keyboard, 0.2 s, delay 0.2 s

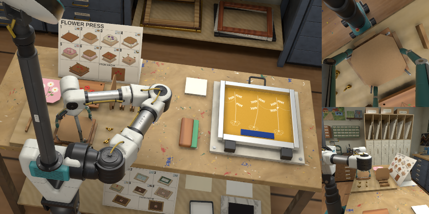R -296 1648 1163, 1 100 -1, -38 1 92, 164, tips 0 -86 201, 78 46 199, -76 45 200. Base. Camera 1695, 4 78 62, 100 -6 0

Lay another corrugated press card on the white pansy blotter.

> a1 r16 w1 z11 thumb 0 -6 -1 index 4 2 0 middle -5 2 0
